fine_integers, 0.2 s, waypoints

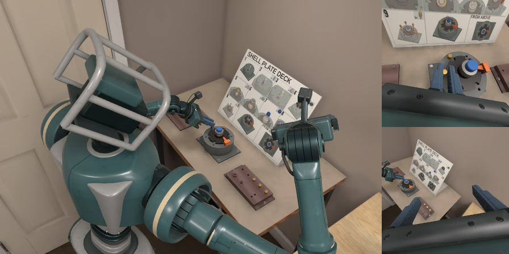R 350 -359 505, 83 25 -49, 47 -80 38, 110. L 584 76 98, 61 -49 -62, -63 -78 0, 11. Base. Camera -273 -513 1037, 57 46 -68, 63 -78 -1
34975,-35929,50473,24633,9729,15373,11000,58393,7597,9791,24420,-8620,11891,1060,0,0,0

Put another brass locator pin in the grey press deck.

34974,-35925,50473,24632,9731,15371,11000,58393,7597,9091,24415,-8621,11889,0,0,25,0
